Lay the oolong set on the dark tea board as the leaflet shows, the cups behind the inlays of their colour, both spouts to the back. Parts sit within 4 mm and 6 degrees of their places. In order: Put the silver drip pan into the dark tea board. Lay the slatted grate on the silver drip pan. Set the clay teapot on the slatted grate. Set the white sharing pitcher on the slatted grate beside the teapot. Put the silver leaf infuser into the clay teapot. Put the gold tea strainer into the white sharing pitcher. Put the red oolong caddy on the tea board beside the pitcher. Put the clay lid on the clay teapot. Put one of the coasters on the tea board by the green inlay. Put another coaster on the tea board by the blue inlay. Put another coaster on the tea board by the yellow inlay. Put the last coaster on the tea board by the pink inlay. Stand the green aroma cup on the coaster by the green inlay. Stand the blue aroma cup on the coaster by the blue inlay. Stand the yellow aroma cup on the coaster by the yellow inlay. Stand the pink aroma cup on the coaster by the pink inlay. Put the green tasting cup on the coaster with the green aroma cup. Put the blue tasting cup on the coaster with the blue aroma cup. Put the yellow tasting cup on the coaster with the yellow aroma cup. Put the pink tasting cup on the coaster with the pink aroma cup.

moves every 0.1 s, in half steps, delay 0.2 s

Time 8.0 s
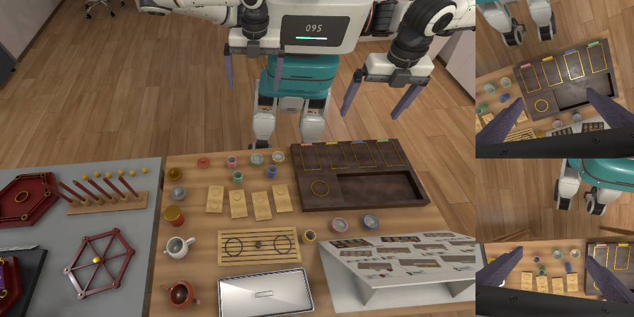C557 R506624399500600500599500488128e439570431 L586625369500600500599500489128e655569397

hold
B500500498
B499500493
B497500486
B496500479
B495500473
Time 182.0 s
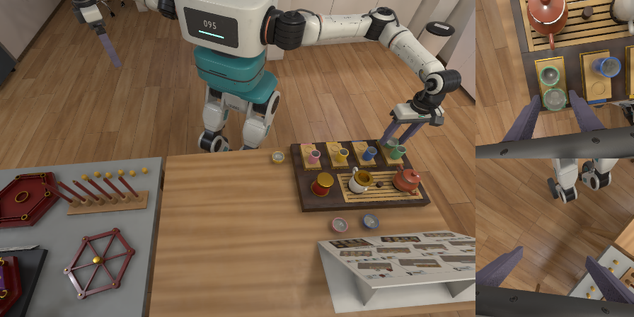C557 R379624448500600500552500414128e356585514 L634674383500600500400500496058e613606454

L461466420
L454482407e503494414
L453492405e498502411
L452498404e492500410
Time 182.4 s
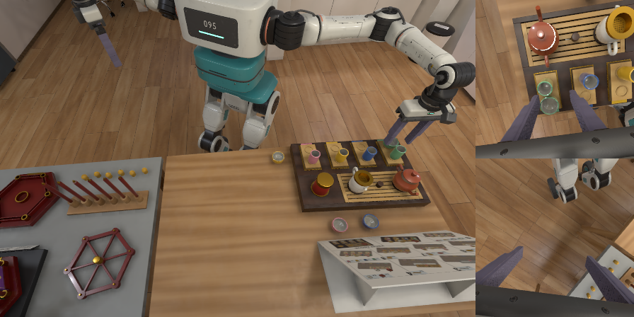C557 R379624448500600500552500414128e356585514 L627664369500600500400500496061e614603440

L452500404e488496409
L453500402e480496408
L453500402e471498408
L452500404
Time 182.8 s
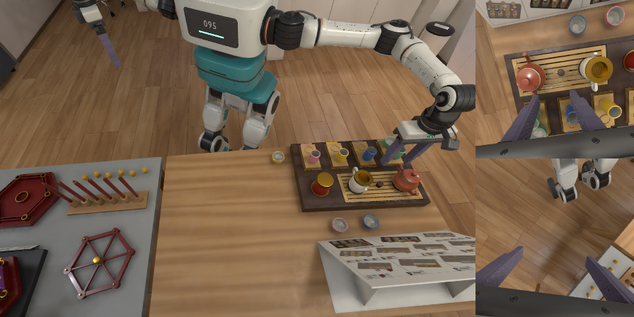C557 R379624448500600500552500414128e356585514 L617664347500600500400500496061e611603419

L452504404
L453512405
L457524410
L468542432
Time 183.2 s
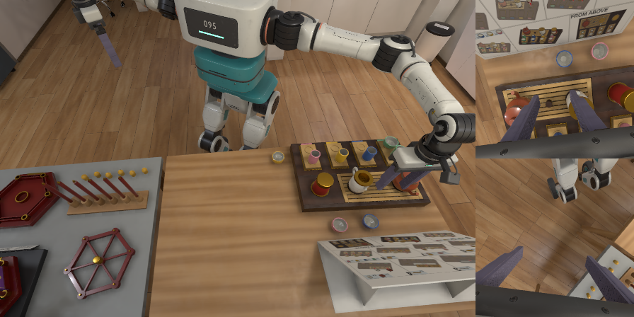C557 R379624448500600500552500414128e356585514 L606665326500600501400500496061e601602398

L480560456
L491568478
L499568493
L503552500
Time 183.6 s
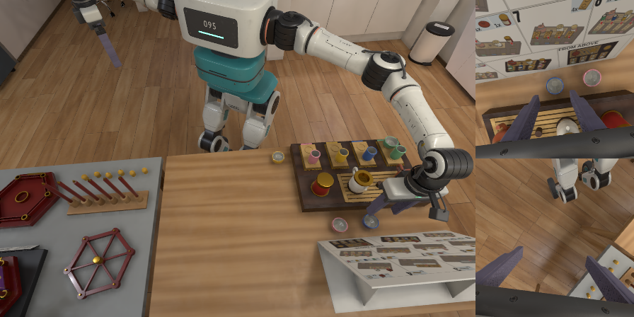C557 R379624448500600500552500414128e356585514 L599675313500600501400500496061e591605387

L503532500
L500514500
hold
hold
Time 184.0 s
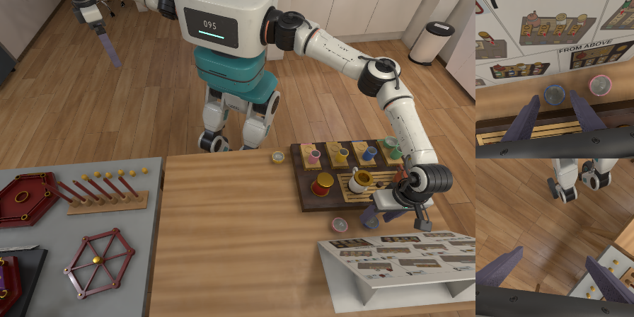C557 R379624448500600500552500414128e356585514 L599685312500600500400500496061e591607386

hold
L503506500
L503514500
L501526501
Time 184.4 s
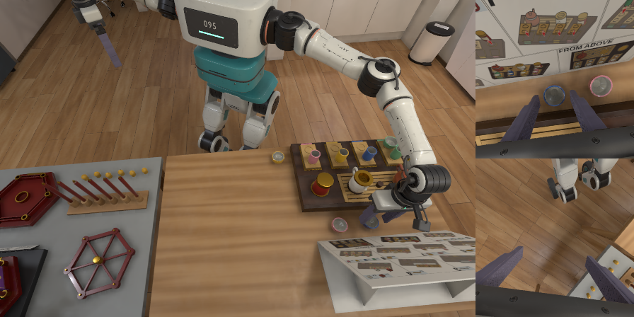C557 R379624448500600500552500414128e356585514 L599686312500600500400500496061e591607386

L500534500500500500460
L500528500500500500460
L500516500500500500460
hold
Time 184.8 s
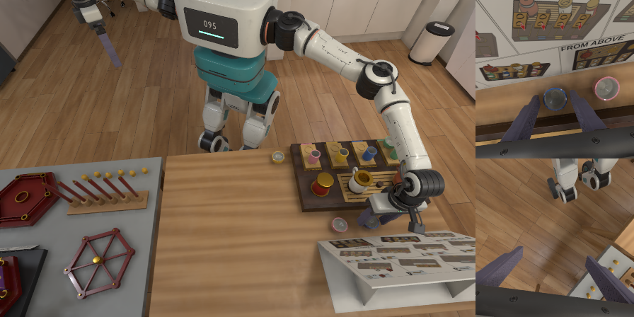C557 R379624448500600500552500414128e356585514 L600692313500600500400500496061e590609386

L500502500500500500460
L500502500500500500490
L500500500500500500490
L500500500500500500490
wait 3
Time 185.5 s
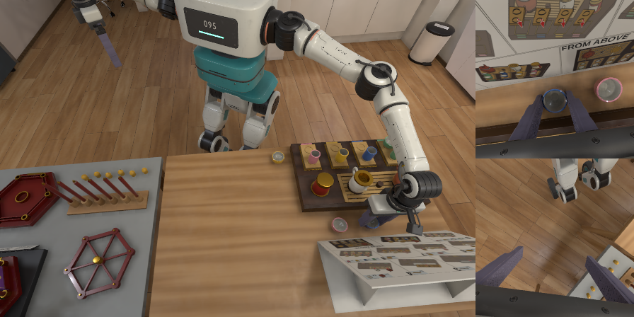C557 R379624448500600500552500414128e356585514 L600693313500600500400500496046e590609385

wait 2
L500484500
L501464501
L505438506
L509416513
L517410522
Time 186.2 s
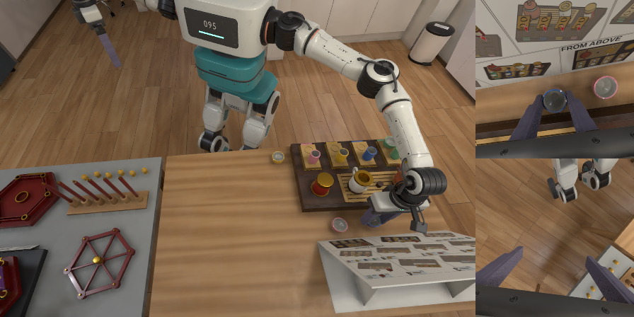C557 R379624448500600500552500414128e356585514 L600685313500600500400500496046e592607387

L524416532
L531438553
L538458573
L535474590
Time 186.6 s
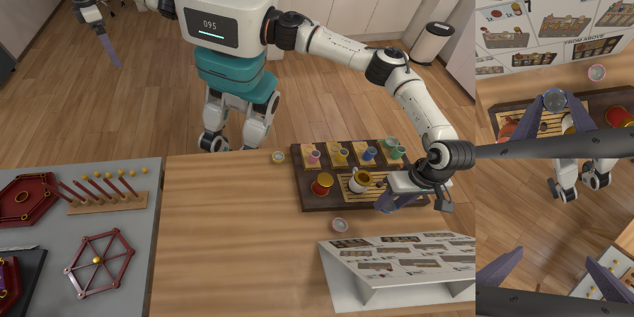C557 R379624448500600500552500414128e356585514 L605667321500600499400500496046e599603396

Re500500500 L521482599e547502595
L510490604e540508599
L503494605e531506598
L498494606e521504596
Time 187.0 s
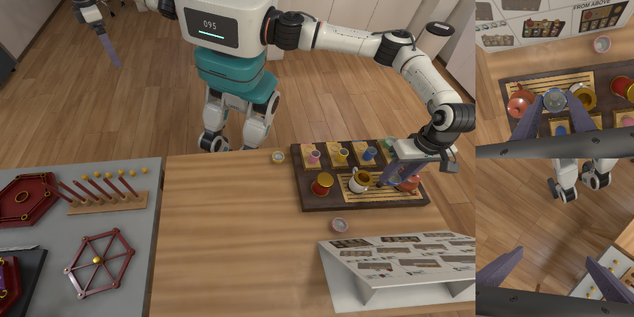C557 R379624448500600500552500414128e356585514 L611662342501600499400501496046e610603418

L494496604e514508597
L494502604
L496508603
L495524593
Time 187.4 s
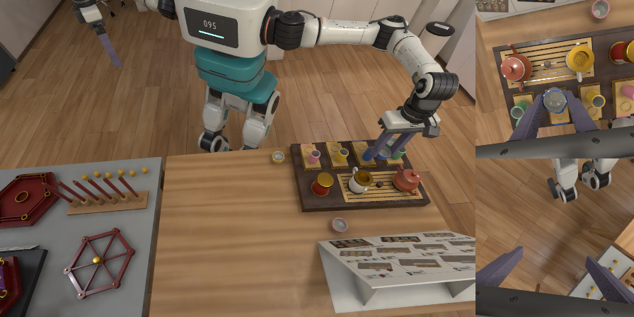C557 R379624448500600500552500414128e356585514 L610662365501600499400501496046e614604441

L496540576e490512579
L497552545e492516548
L498558515e496512517
L498546504
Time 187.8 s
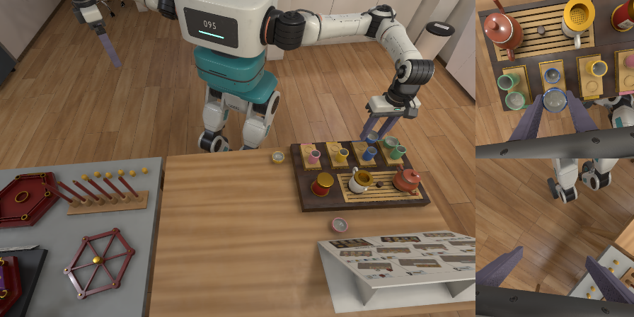C557 R379624448500600500552500414128e356585514 L610669382500600499400500496046e612606457

L500528500
L500512500
hold
hold
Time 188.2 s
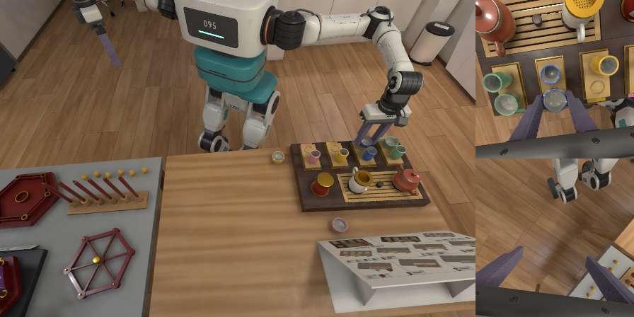C557 R379624448500600500552500414128e356585514 L609677382500600500400500496046e612607457

L501506501
L501514501
L501512499
L501508499500500500513
L500506500
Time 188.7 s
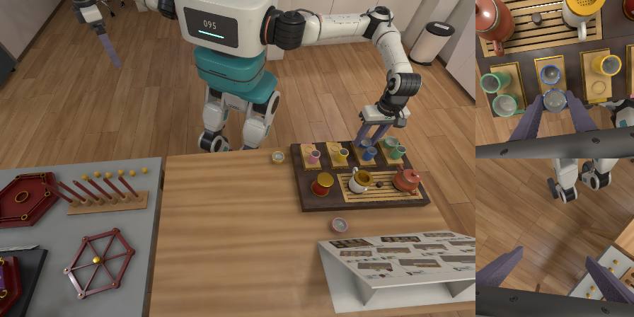C557 R379624448500600500552500414128e356585514 L610679382500600500400500496046e612607457

hold
hold
hold
hold
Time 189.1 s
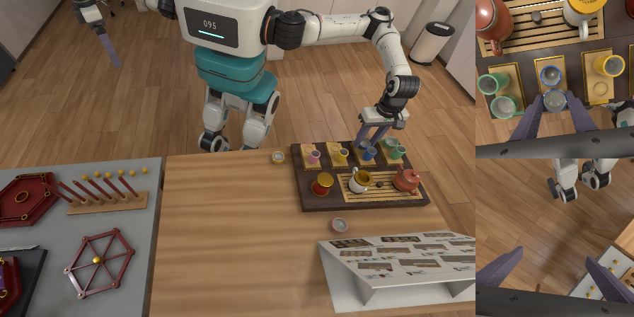C557 R379624448500600500552500414128e356585514 L610680382500600500400500496048e612607457

L500502500
hold
L500500500
hold
hold
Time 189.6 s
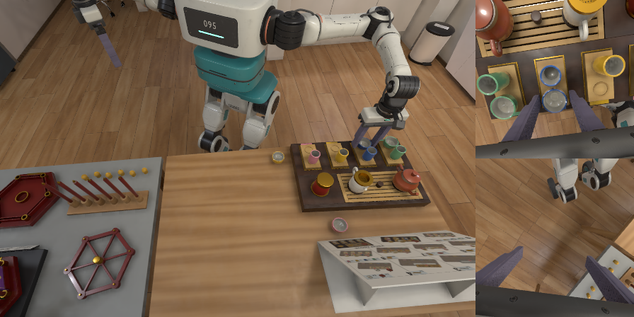C557 R379624448500600500552500414128e356585514 L610680382500600500400500496059e612607457

L500484500
L497468500500500500503e500500503
L480456499e500500500
L458450498
L431460495
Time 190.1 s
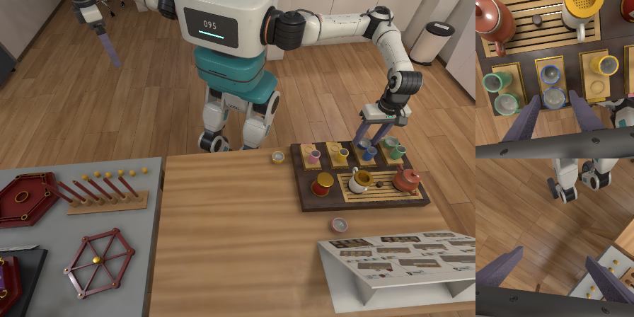C557 R379624448500600500552500414128e356584514 L608673382500600500400500495059e612607457

L411476494
L400494493e506504465
L398508494
L400516493
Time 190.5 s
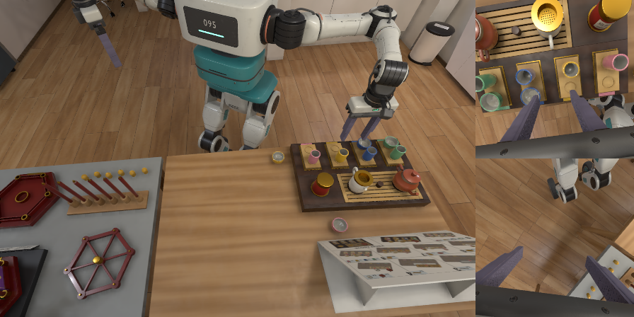C557 R379624448500600500552500414128e356584514 L589668381500600500400500496062e613605452

L400522493
L401524492e501498429
L401524494e495502419
L400522493e489502410
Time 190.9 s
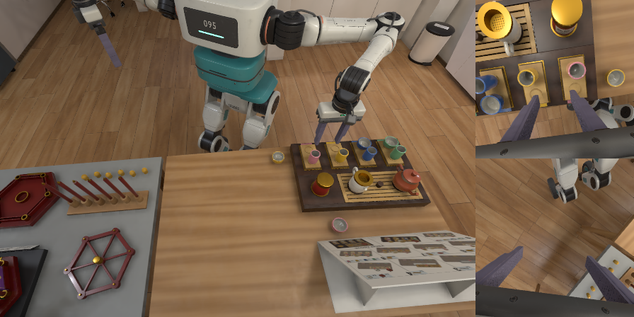C557 R379624448500600500552500414128e356585514 L567672379501600500400501496062e614604438

L401522492
L403524493
L407524495
L422528494
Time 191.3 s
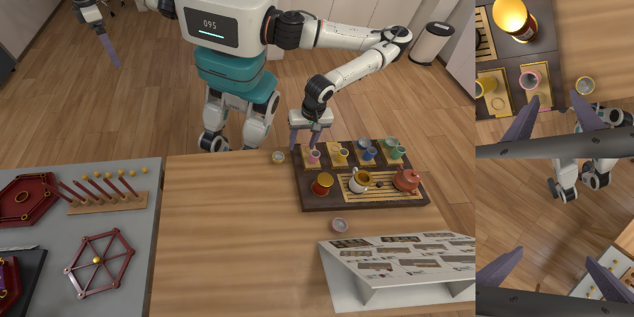C557 R379624448500600500552500414128e356584514 L545677378501600500400501496062e609604415

L442532495
L466528498
L486520499
L496512498
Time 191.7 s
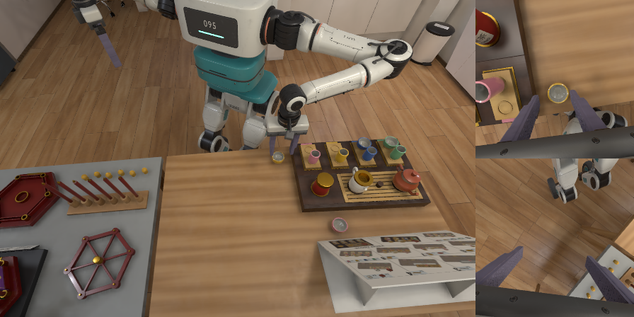C557 R379624448500600500552500414128e356584514 L531684377500600500400500496062e602603399

hold
hold
hold
L500514500
L500528500
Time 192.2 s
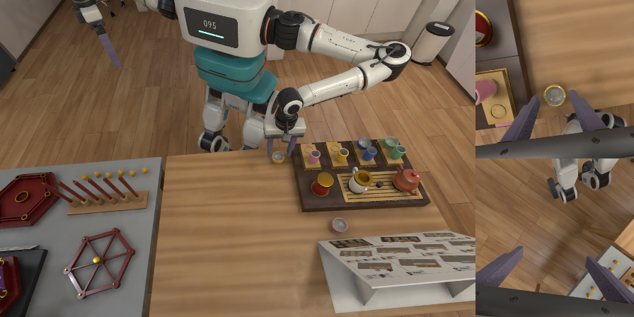C557 R379624448500600500552500414128e356584514 L531686377500600500400500496062e601604399

L500528500
L500522500500502500460
L500516500500502500460
L500512500500500500460
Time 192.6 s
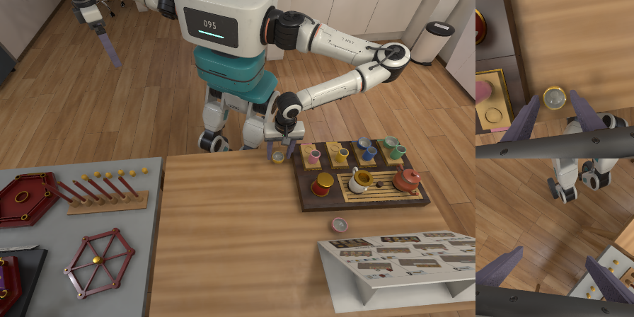C557 R379624448500600500552500414128e356585514 L531691377500600500400500496062e600604398

hold
L500502500500500500460
L501502499500500500490
L501502499500500500490
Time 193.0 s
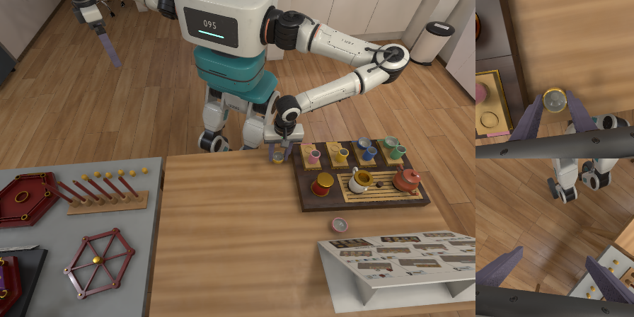C557 R379624448500600500552500414128e356584514 L531693377500600500400500496046e600604397

L501502499500500500490
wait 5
L500486500
L503466500
L506438500
L513418502
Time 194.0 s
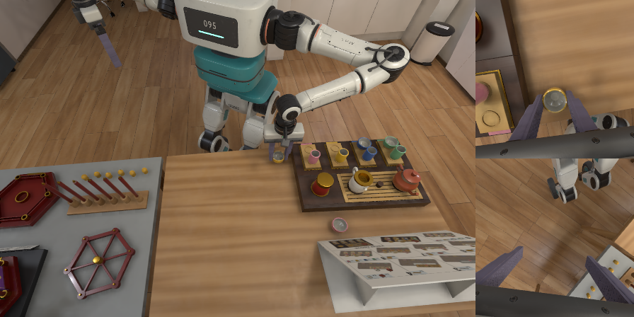C557 R379624448500600500552500414128e356585514 L531689377500600500400500496046e601604398

L527412503
L541416504
L561432505e530508567
L580450506e534518583
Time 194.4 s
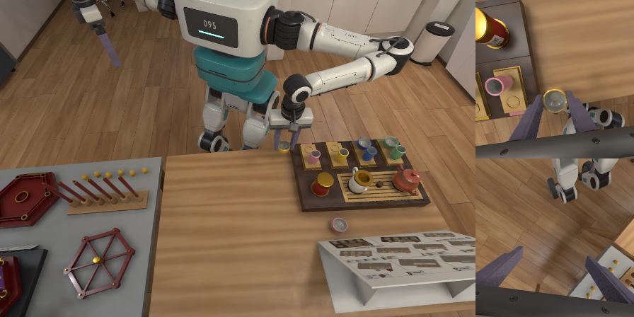C557 R379624448500600500552500414128e356584514 L537670377499600500400499496046e606603407

L595466507e531522595
L602480509e524520599
L604494509e517516597
L604508509e509504591
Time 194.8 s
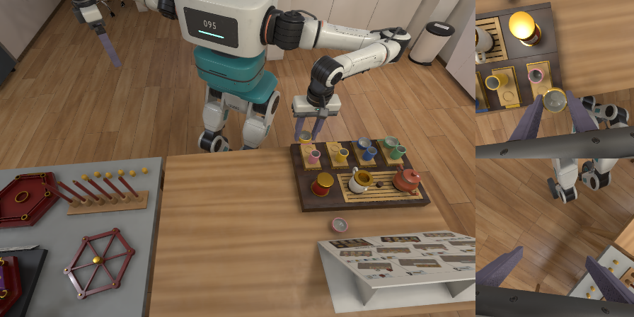C557 R379624448500600500552500414128e356584514 L556662379499600500400499496046e613607428

L596526508e505490584
L588542505
L568550504
L545552503
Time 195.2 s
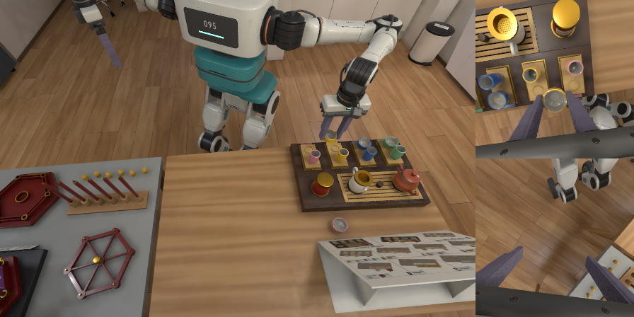C557 R379624448500600500552500414128e356585514 L578667380499600501400499496046e614606446

L524542503
L511526501
hold
L500502500
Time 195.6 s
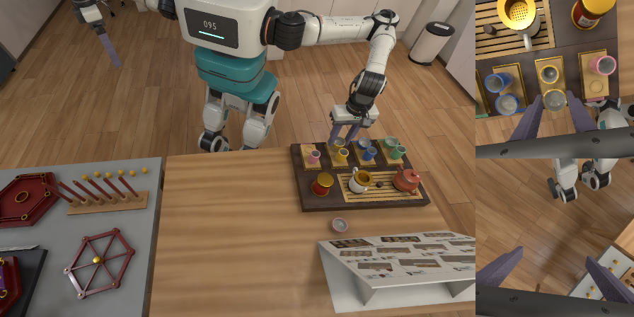C557 R379624448500600500552500414128e356585514 L585676381500600500400500496046e613606450

hold
hold
L500506500
L500512500e499510499
L500512500e500506500
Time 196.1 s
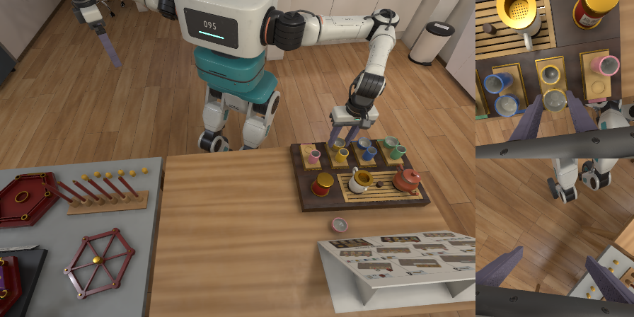C557 R379624448500600500552500414128e356585514 L585677381500600500400500496046e613606450

L499510501500498500513
L499506501
L500502500
L500502500
